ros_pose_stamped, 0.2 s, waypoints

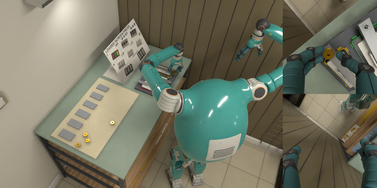R 267 -350 1153, 0 0 -100, 0 100 0, 126, tips 0 -75 146, 12 74 147, -12 74 147. L 505 18 860, 0 0 -100, -16 99 0, 26, tips 0 22 145, 12 -21 147, -12 -21 147. Base. Camera -711 571 2262, 60 -15 -79, -23 -97 0
right_pose: {position: {x: 0.2673, y: -0.3497, z: 1.1529}, orientation: {x: 0.000, y: 1.000, z: 0.000, w: 0.000}}
right_gripper: {position: 0.1261}
right_thumb: {thumb_x: 0.0000, thumb_y: -0.0749, thumb_z: 0.1456}
right_index: {index_x: 0.0115, index_y: 0.0736, index_z: 0.1467}
right_middle: {middle_x: -0.0115, middle_y: 0.0736, middle_z: 0.1467}
left_pose: {position: {x: 0.5052, y: 0.0178, z: 0.8601}, orientation: {x: -0.081, y: 0.997, z: -0.001, w: 0.002}}
left_gripper: {position: 0.0260}
left_thumb: {thumb_x: 0.0000, thumb_y: 0.0222, thumb_z: 0.1454}
left_index: {index_x: 0.0115, index_y: -0.0208, index_z: 0.1468}
left_middle: {middle_x: -0.0115, middle_y: -0.0211, middle_z: 0.1468}
base: {forward: 0.0000, left: 0.0000, turn_left: 0.000}

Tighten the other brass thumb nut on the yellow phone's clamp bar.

right_pose: {position: {x: 0.2668, y: -0.3503, z: 1.1527}, orientation: {x: 0.000, y: 1.000, z: 0.000, w: 0.000}}
left_pose: {position: {x: 0.5054, y: 0.0184, z: 0.8595}, orientation: {x: 0.006, y: 1.000, z: -0.001, w: 0.002}}
left_gripper: {position: 0.0167}
left_thumb: {thumb_x: 0.0000, thumb_y: 0.0179, thumb_z: 0.1454}
left_index: {index_x: 0.0115, index_y: -0.0166, index_z: 0.1468}
left_middle: {middle_x: -0.0115, middle_y: -0.0151, middle_z: 0.1468}
base: {forward: 0.0001, left: -0.0001, turn_left: -0.001}
